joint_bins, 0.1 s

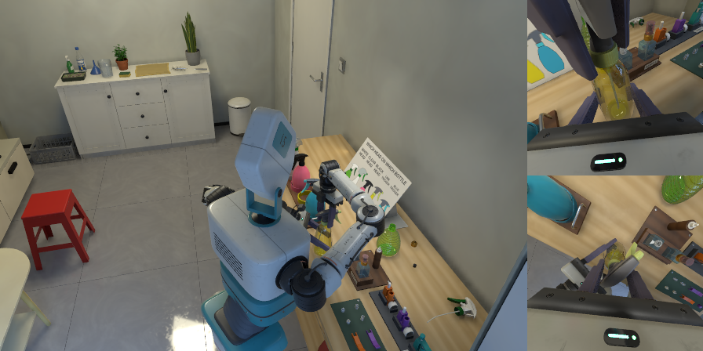R joints 100 -8 -93 68 -79 91 76, 444 103 183, 0 -1 -100, 0 -100 1, 50. L joints 20 56 -47 126 -137 37 10, 454 90 70, 55 -63 -56, -76 -65 0, 69. Torso joints 380. Base. Camera -428 -734 1239, 46 68 -57, 82 -57 -2

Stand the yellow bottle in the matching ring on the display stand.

128 128 128 128 128 128 128 117 128 128 128 128 128 128 128 128 128 128 128 128
